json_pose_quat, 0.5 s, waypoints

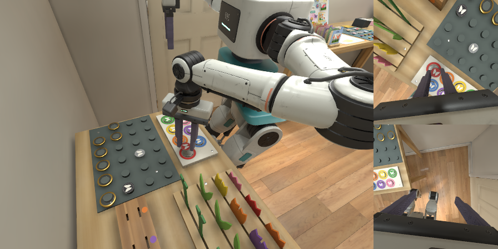R 348 -134 1030, 0 0 -100, 0 -100 0, 128. L 334 317 852, 0 0 -100, 88 -47 0, 32. Base. Camera 398 703 1285, -12 -74 -67, -99 14 2
{"right": {"position": [0.348, -0.134, 1.030], "rotation": [0.002, -1.000, 0.000, 0.000], "gripper": 0.128}, "left": {"position": [0.334, 0.317, 0.852], "rotation": [0.001, 0.857, 0.516, 0.002], "gripper": 0.032}, "base": [0.000, 0.000, 0.000]}

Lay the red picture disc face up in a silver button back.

{"left": {"position": [0.330, 0.322, 0.833], "rotation": [-0.001, 0.857, 0.515, 0.001], "gripper": 0.028}}
